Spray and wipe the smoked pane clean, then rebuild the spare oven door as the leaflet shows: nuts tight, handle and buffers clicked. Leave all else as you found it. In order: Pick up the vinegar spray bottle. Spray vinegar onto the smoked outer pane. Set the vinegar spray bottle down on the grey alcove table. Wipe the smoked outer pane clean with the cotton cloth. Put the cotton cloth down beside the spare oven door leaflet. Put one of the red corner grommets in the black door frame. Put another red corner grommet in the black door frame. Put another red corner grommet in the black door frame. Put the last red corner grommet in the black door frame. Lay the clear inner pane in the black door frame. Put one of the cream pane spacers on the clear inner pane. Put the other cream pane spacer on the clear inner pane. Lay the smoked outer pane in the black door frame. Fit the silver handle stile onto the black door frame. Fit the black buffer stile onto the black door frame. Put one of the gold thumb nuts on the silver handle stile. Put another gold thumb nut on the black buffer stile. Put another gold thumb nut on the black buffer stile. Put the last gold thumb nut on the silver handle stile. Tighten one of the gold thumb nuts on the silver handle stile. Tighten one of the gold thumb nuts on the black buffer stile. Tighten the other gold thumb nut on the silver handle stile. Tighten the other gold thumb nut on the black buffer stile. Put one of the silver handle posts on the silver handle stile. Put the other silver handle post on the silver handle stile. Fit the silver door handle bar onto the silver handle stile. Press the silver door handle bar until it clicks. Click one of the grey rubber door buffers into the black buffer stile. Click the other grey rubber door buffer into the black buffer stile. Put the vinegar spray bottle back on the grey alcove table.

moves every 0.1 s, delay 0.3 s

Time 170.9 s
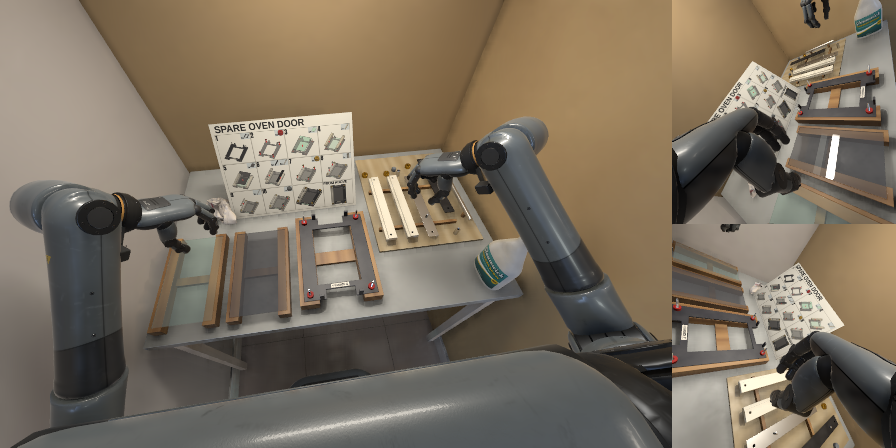C555 R552613356500600500420500560026t517526623i525568625m506568625r487540566e601598267 L426610325501600501441501419045t517484624i526422624m506422624r485422621e416613235

B499500500
B492500500
B479500500
B464500500
R501497494 B453500499
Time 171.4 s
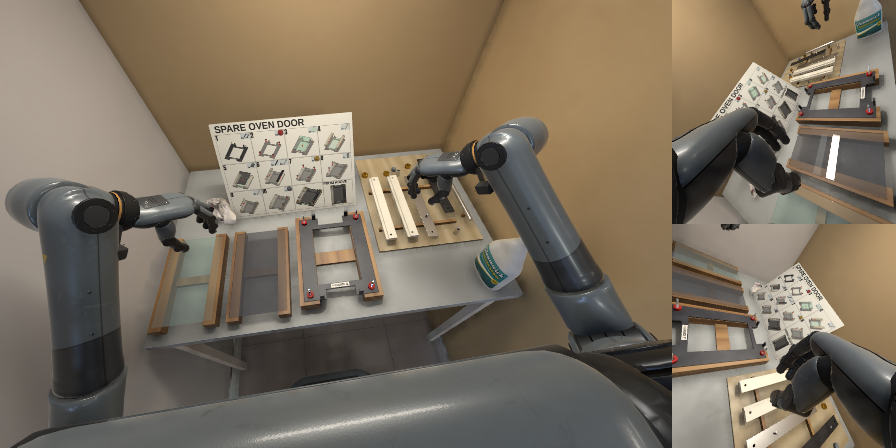C555 R552613356500600499420500560026t517526623i525568625m506568625r487540566e601598265 L426610325501600501441501419045t517484624i526422624m506422624r485422621e416613234

B446500499
B442500499
B444500499
B451500500
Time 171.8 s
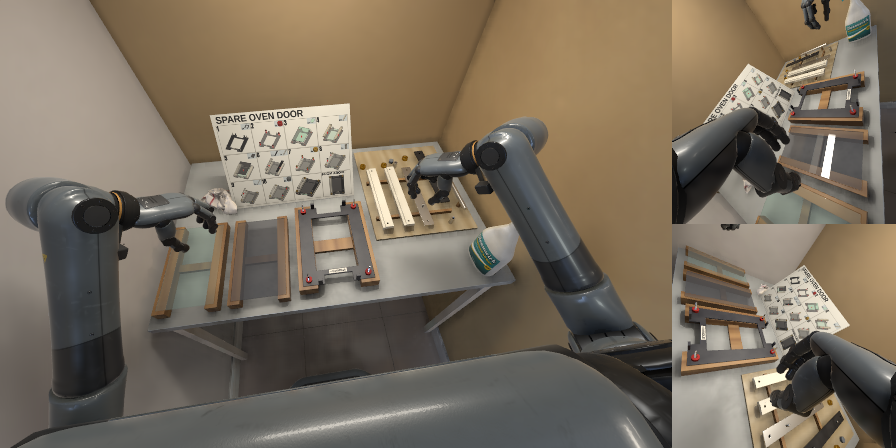C555 R552613356500600499420500560026t517526623i525568625m506568625r487540566e602598263 L426610325501600501441501419045t517484624i526422624m506422624r485422621e416613232

B461500500
B473500500
B488500500
hold
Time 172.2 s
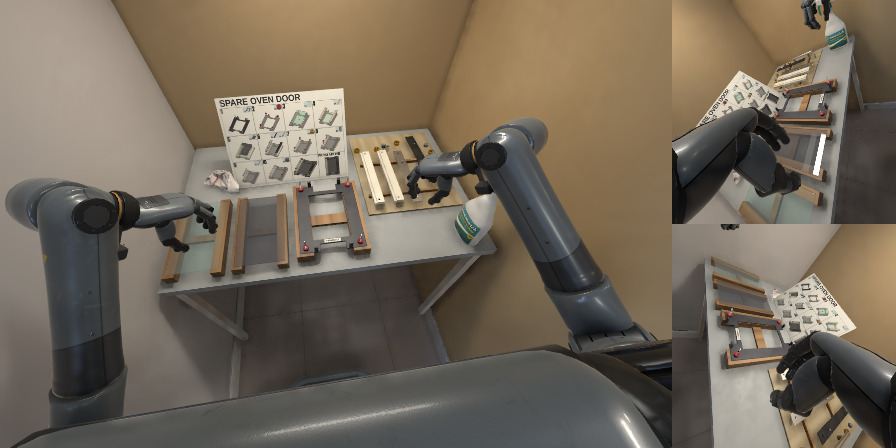C555 R552613356500600500420500560026t517526623i525568625m506568625r487540566e601598266 L425609325501600501441501419045t517484624i526422624m506422624r485422621e416613234

hold
hold
hold
hold
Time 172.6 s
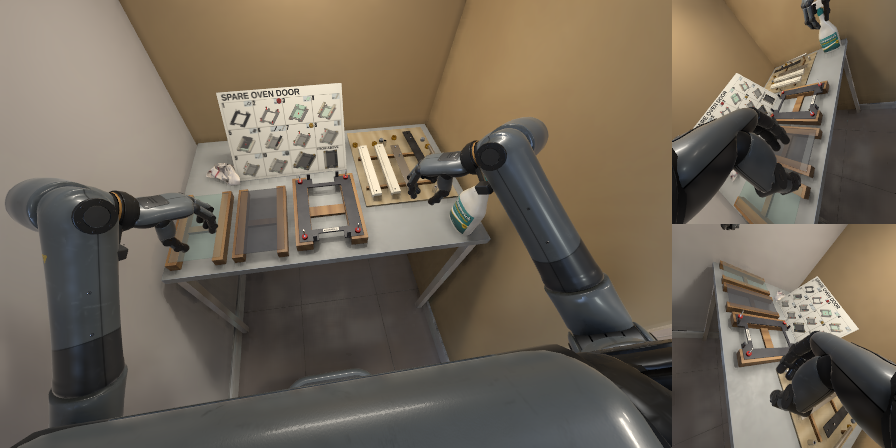C555 R552613356500600500420500560026t517526623i525568625m506568625r487540566e601598267 L426610325501600501441501419045t517484624i526422624m506422624r485422621e416613235

R500501499 L500501499
R500506501e500506500 L500506501e500506500
R500513501e500513500 L500513501e500513500
R500518500e500519500 L500518500e500519500
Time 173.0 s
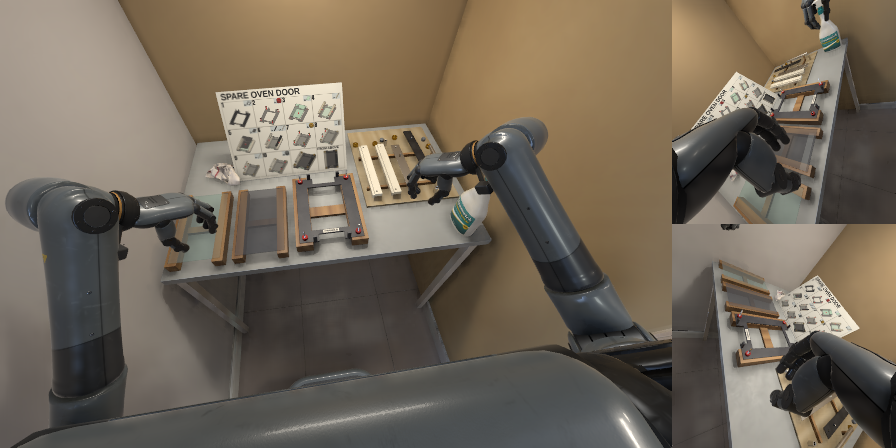C555 R552613356500600500420500560026t517526623i525568625m506568625r487540566e601598267 L426609325501600501441501419045t517484624i526422624m506422624r485422621e416613236

R500523500e500521499 L500523500e501521499
R500526500e500522498 L500526500e501521497
R500523500e500521499 L500523500e500520498
R500520500e500521500 L500520500e500520500
